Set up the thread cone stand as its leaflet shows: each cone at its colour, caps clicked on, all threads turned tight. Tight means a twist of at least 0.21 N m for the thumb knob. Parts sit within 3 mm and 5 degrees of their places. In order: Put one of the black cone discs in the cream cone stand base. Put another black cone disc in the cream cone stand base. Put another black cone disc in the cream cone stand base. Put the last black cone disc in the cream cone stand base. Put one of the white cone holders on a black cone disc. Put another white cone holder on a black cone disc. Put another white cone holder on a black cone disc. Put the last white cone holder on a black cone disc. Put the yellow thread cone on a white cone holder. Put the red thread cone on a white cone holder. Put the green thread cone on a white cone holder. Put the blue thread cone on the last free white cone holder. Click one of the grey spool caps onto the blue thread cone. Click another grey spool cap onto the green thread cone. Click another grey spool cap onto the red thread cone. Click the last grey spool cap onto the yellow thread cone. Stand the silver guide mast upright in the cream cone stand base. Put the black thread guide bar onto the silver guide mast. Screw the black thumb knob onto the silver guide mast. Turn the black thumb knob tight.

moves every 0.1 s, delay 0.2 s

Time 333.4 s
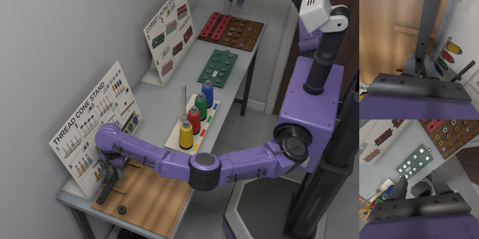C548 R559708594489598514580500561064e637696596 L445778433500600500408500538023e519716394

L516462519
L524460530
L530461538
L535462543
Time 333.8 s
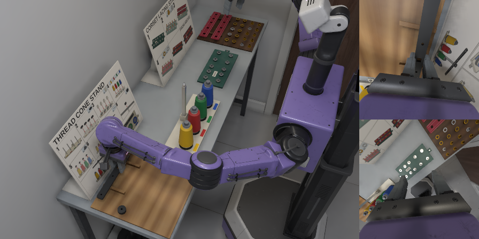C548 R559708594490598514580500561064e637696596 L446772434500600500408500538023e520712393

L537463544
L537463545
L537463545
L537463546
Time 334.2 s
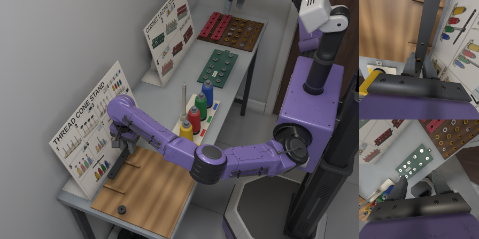C548 R559708594490598514580500561064e637696596 L457758448499600500408499538023e521706394

L537463545
L537463545
L537463545
L537463545
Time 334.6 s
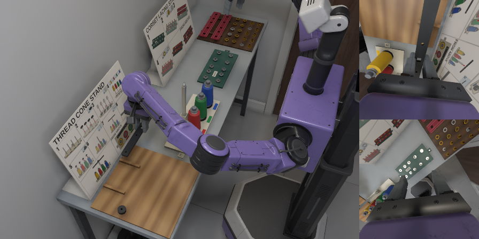C548 R559708594490598514580500561064e637696596 L467748461499600500408499538023e522699399

L537463545
L536463545
L537463545
L537463545
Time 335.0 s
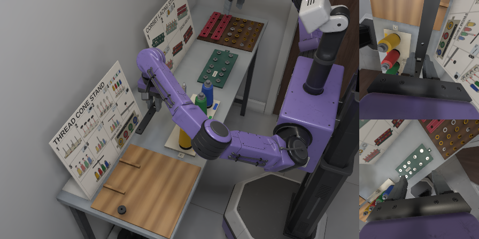C548 R559708594490598514580500561064e637696596 L481734478500600500408500538023e524693407

L537464545
L535467542
L531472538
L523487528
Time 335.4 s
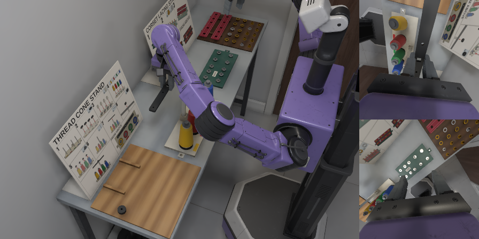C548 R559708594490598514580500561064e637696596 L492722492500600500408500538023e527686418

L514502517
L506509508
hold
hold
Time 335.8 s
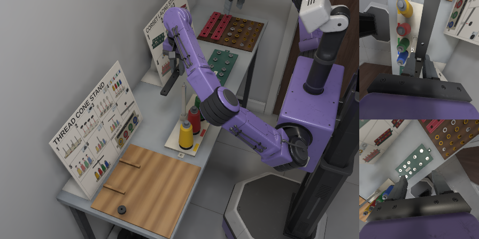C548 R559708594489598514580500561064e637696596 L501716503500600500408500538023e530683427

hold
hold
hold
hold
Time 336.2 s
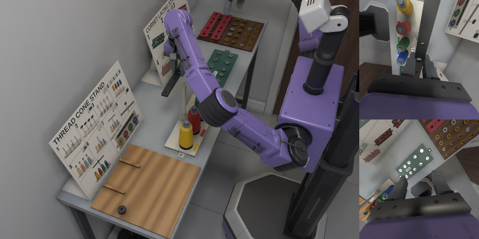C548 R559708594490598514580500561064e637696596 L501718504500600500408500538023e529684427

L505505498
L510511496e493507490
L514518494500501500500
L513521494
L510522495
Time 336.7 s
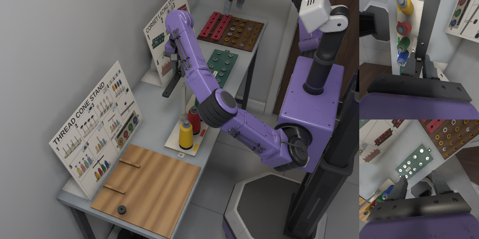C548 R559708594489598514580500561064e637696596 L503720503500600500408500538023e529685426

L506520498
L503517499
L501514500
L500509500
